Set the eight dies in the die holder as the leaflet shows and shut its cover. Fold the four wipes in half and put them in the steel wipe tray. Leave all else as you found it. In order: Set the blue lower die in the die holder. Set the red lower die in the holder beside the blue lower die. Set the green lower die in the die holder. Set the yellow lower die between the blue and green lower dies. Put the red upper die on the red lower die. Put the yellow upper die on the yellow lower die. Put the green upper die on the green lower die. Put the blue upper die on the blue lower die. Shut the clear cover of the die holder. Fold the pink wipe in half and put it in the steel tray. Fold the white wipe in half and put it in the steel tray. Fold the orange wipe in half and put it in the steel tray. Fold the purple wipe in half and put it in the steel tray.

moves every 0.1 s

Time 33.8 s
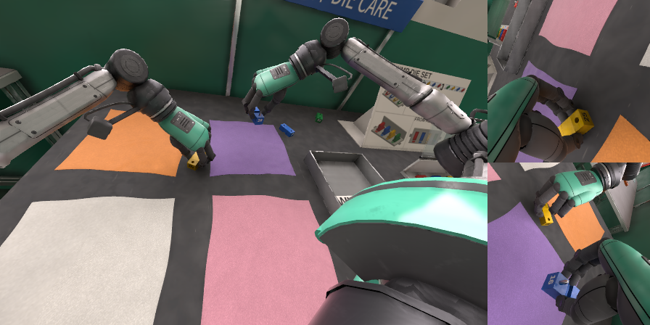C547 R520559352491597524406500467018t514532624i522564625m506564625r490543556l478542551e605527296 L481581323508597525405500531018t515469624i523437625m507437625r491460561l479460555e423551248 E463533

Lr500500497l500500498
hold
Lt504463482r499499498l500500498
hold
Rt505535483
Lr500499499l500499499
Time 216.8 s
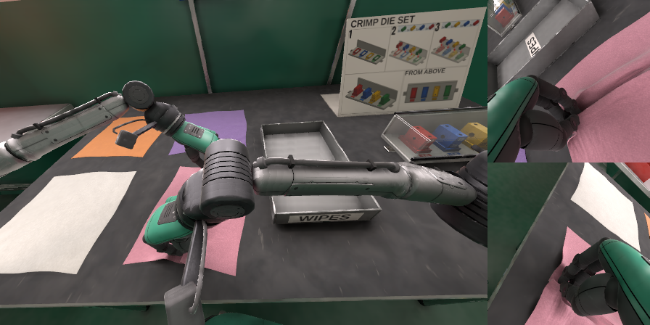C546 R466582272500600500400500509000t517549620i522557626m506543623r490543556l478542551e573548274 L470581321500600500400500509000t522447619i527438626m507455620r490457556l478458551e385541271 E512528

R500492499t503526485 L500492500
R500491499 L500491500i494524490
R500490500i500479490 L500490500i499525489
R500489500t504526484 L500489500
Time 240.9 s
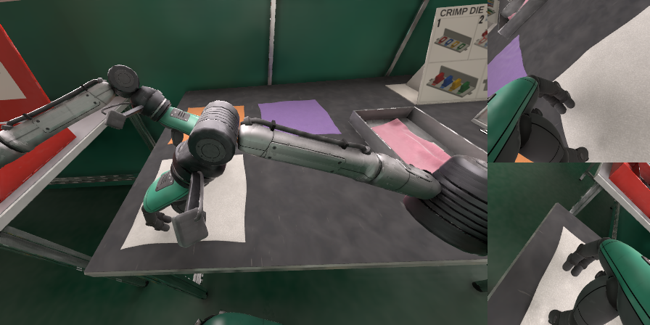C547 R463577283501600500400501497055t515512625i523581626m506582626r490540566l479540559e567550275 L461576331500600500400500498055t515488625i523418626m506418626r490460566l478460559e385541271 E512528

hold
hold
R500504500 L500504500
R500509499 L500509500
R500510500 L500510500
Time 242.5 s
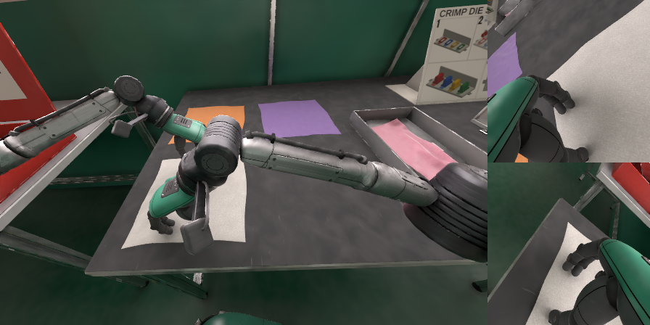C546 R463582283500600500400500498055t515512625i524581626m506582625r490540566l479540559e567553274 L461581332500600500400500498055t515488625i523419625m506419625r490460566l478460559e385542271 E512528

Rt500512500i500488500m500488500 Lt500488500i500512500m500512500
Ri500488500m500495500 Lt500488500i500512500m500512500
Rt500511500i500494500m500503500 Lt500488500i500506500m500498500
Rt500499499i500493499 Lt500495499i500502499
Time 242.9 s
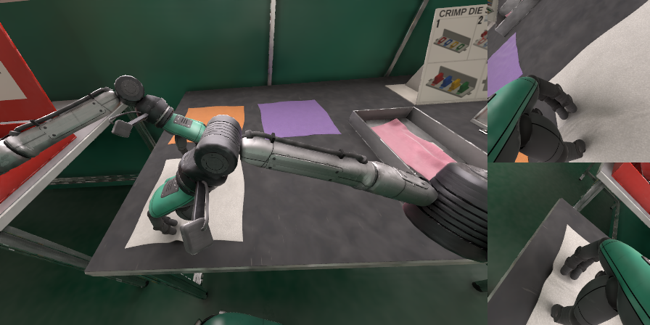C546 R463582283500600500400500498042t515519625i524573626m506578626r490540566l479540559e567553274 L461580332500600500400500498037t515478625i524427626m506426626r490460566l478460559e385542271 E512528

Rt501508498m500493499r500500499l500500499 Lt500494499
Rt501516496i499489497m500486497r500500497l500500497 Lt501493498i500505499m500507499
Rt502523494i498486496m500483496 Lt501486497i499510499m500512498r500499498l501500498
Ri498487497r500500497 Lt502479494i499513498m499516497r500500497
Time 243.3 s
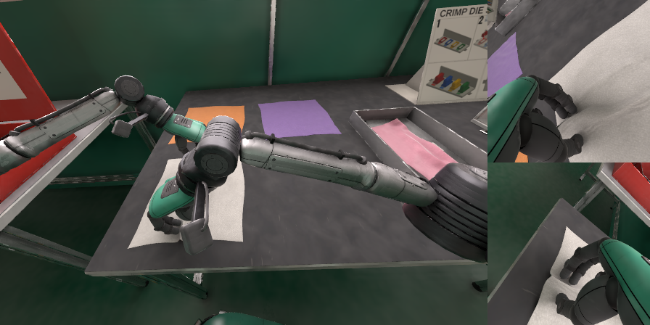C546 R463582282500600500400500497019t516532622i523567624m506566623r490540564l479540557e567553274 L461581332500600500400500498029t515472624i524428625m507427625r490460566l478460559e385542271 E512528

Rt501511497i499490498m500494499r500500497l501500498 Lt502482495i499512498l501500497
Rt500505499i500494499m500496500r500500497l501501498 Lt501488496i499512497m500507498r500500497
Rt498486505i501505502m500505503r500500504l500499503 Lt500495499m500504499r500500497l501500498
Rt499490504i501504502m500503502r500501504 Lt500499500i499506499m500503500l500500498
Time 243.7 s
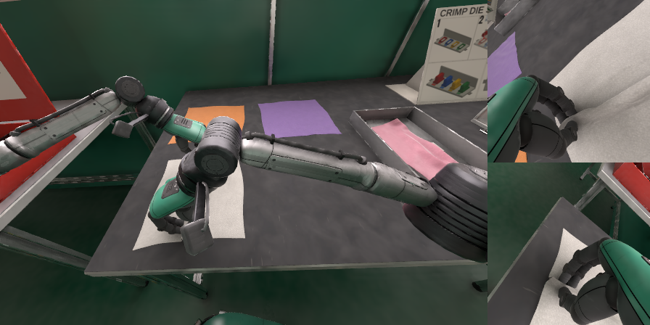C546 R463582282501600500400501497009t516537622i523559623m506562623r490539563l479539557e567553274 L461581332500600500400500498000t517454619i523440623m506439622r490460561l479460555e385542271 E512528

R500500500t499487505i501507503m500505503l500499504 Lt499504502i500502500m500500501r500500497l500500498
Rt499492502i501508502m500503502r500501501 Lt499506503i500500501l500500498
R500500500t499492502i501508502m500503502 L500500500t499506503m500499501r500499497l500499498
Rt499493502i501508502 Li500500501l500499498
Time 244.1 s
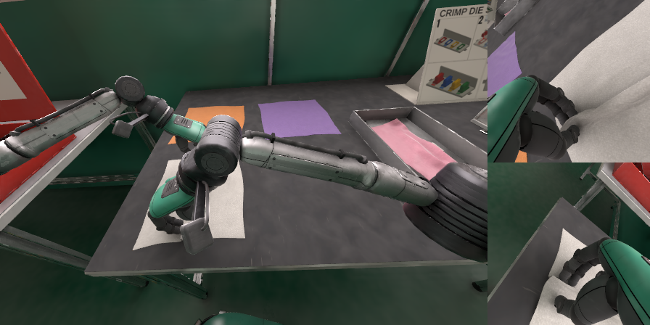C546 R463582283501600500400501497021t515529624i524564625m506565625r490541566l479539559e567553274 L461581332500600500400500498006t516460622i523440624m506439623r490459558l479460553e385542271 E512528

Rt500494501m500503501 Lt500501501i500501501m500500501
Ri501505501m500503501 Lt500499500m500501500r499499499l500499499
Li500502500m500502500l500499499
Lr500499499
Rt500497501i500505501m500503501 L499501500t500502501i501500500m500500501r500499500
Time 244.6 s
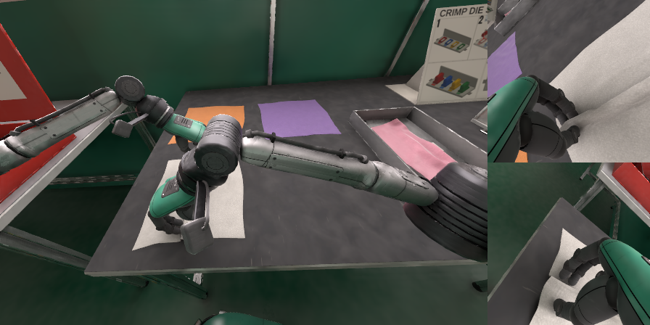C546 R463582283501600500400501497026t515526625i524566625m506566626r490541566l479539559e567553274 L461581332500600500400500498004t516460622i523441625m506441624r490458557l478458551e385542271 E512528

R499502500500500497500t500491500i500512500m500510500 Lt500503501r500500501l501501502
R499502500500501493500t500487500i500516500m500514500 Lt500504501m500499501r500500503l501501503
R499502500500501492500t500488499i500517500m500514500 Lr500501504l501501504
R500502500500500494500t500497499i500515500m500511500 Li500499501r500501504l500501503
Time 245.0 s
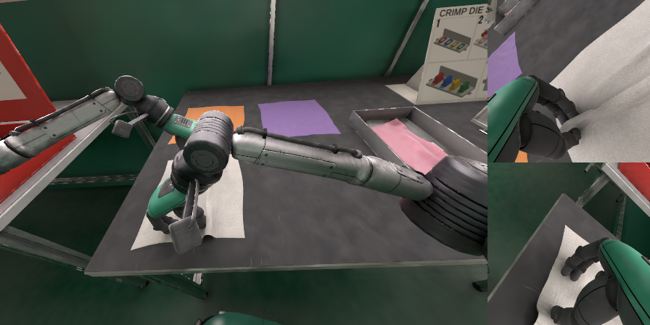C546 R464582283508600500400508498044t515515625i523573625m506575625r490541566l479539559e565550275 L461581332500600500400500498008t516463623i524441625m506440625r490458560l479459554e384542271 E512528

R501502500t500503500m500509501 Ll500501503
R502502500m500508500 Lt500501501r500500502
R502503500500500500500t500509499i500499500m500499500l500500499 Lm500499500r500500502
R502503500500500501500t501515497i500492500m500492499r500500497l500500498 Ll500500501
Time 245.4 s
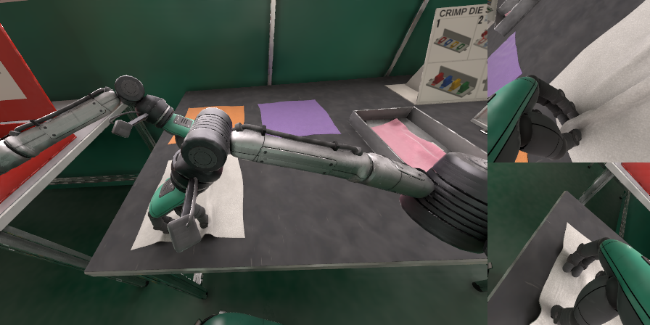C546 R465581283509600500400509498046t515518624i523578624m506580624r490541566l479539559e565550275 L461581332500600500400500498009t515464624i523441625m506440625r490459563l479460557e385542271 E512528

R502503500500500503500t502521495i500487499m500487498l501500497
R502504500500500505500 Lr500500501
R503505500500500505500t499488503i501500501m500502502r500500502l500500502 Lm500501500l501500501
R503505500500500505500t498482504l500500502
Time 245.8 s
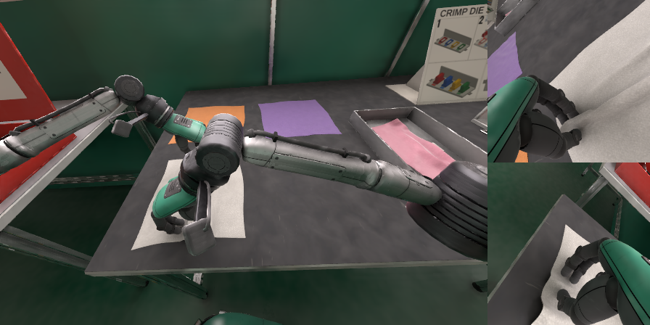C546 R465582283503600500400503498017t517537620i523571624m506568622r490540563l479539557e569553274 L461581332500600500400500498010t515464624i523440625m506439625r490459564l478460558e385542271 E512528

R502504501500500503500i501505501
Ri500505501m500503501l500500501
Rt499490501
Rt499488501i500505501m500503500
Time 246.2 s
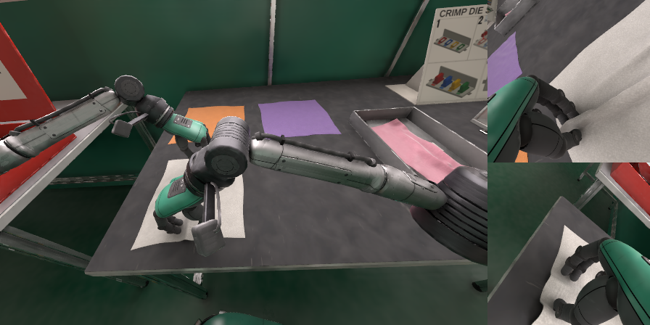C546 R465582283499600500400499498033t515525623i523573625m506573625r490541566l479539559e570554273 L461581332500600500400500498009t515465624i523441625m506440625r490459564l479460558e385542271 E512528

Rt499488501i501506501
Rt499488501m500503500
Rt500488501
Ri500507500m500500501
Rt500489501m500499500
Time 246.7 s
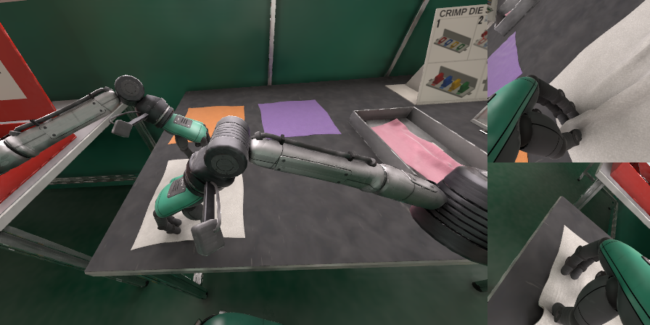C546 R465582283499600500400499498040t515520624i524574625m506576625r490541566l479539559e570554273 L461581332500600500400500498009t515465624i523441625m506440625r490459564l479460558e385542271 E512528

R501505500
hold
Rt500489501
R501502500i501501501
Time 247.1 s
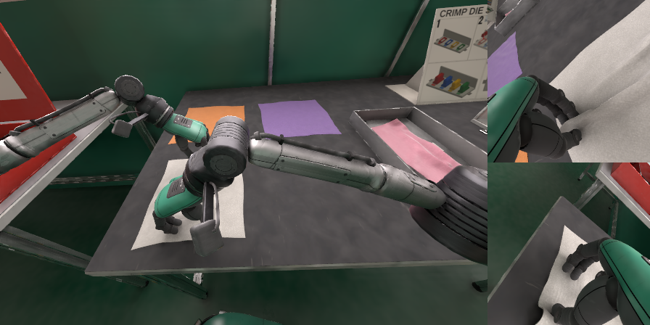C546 R465582283500600501400500498043t515519624i524579625m506575625r490541566l479539559e570554273 L461581332500600500400500498009t515464624i523440625m506440625r490459564l479460558e385542271 E512528

R501498500i501500501
R501493500i500499501
R500488500t500497500i500498500
R499490500t500506499i499497499
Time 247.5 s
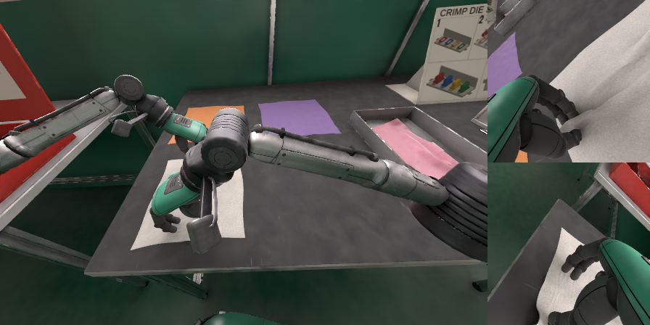C546 R465579283500600500400500498052t515510625i524578626m506575625r490541566l479539559e569553273 L461580331500600500400500498010t515465624i523441625m506440625r490459564l479460558e385542271 E512528

R499495500t500509499i500497499
hold
Rt500504500i500499500
R500500500t500499500i500502500m500503500
R501498500
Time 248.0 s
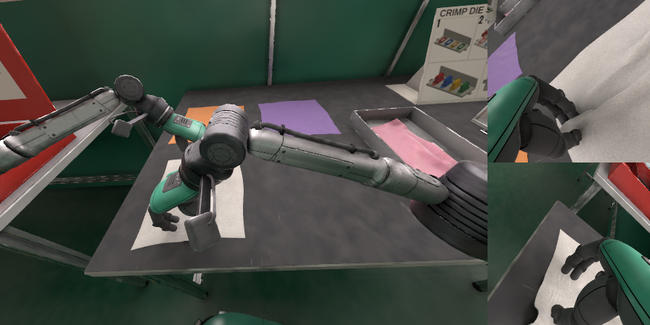C546 R465578283500600500400500498043t515518624i524575625m506576625r490541566l479539559e569552274 L461581332500600500400500498010t515465624i523441625m506440625r490459564l479460558e385542271 E512528

R503495500
R503496500
R502500500
R502501501
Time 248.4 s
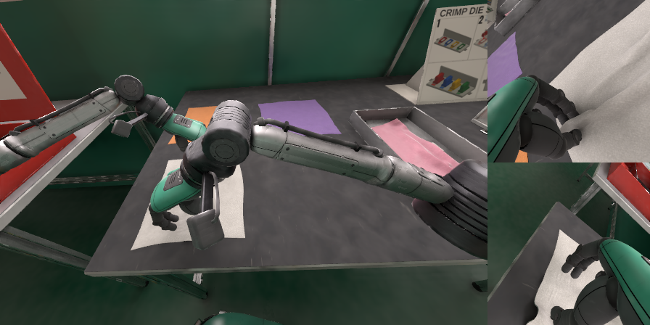C546 R466577283500600500400500498047t515516624i524577625m506578625r490541566l479539559e570552274 L461581332500600500400500498010t515465624i523441625m506440625r490459564l479460558e385542271 E512528

hold
R500500500
hold
hold
R501503500
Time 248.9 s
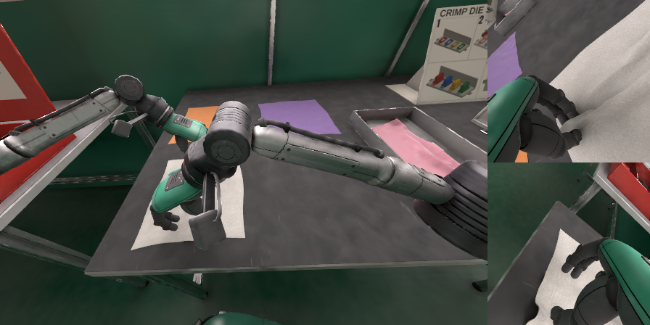C546 R466577283500600500400500498047t515516624i524577625m506578625r490541566l479539559e570552273 L461581332500600500400500498010t515465624i523441625m506440625r490459564l479460558e385542271 E512528

R502506500
R502509500500500499500
R500510500
R498509500
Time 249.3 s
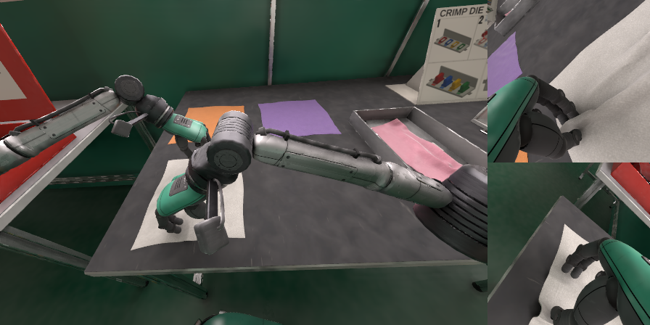C546 R467581283501600500400501498047t515516624i524577625m506578625r490541566l479539559e571553273 L461581332500600500400500498009t515465624i523441625m506440625r490459564l479460558e385542271 E512528

R498507500
R499505500
R500505500
hold
R500505501
hold
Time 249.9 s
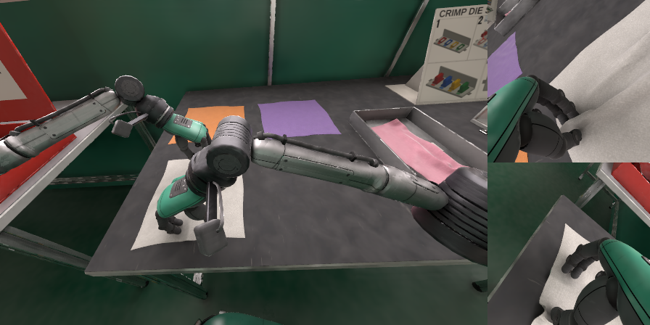C546 R466582283500600500400500498047t515515624i524576625m506577625r490541566l479539559e570554273 L461581332500600500400500498009t515465624i523441625m506440625r490459564l479460558e385542271 E512528

Ri500502501m500500501
Rt500502501i500500501 Lt500499500
Rt500505500i500496500m500496500 Lt500494498i500503499m500503499
Ri500495500m500495500 L499503500t501487496i499506498m500506498r500500498l500500498
Rt500506500i500494500m500495500 Lt502480492i499510496m500509496r500500497
Rt500501500m500495500 Ll500500498
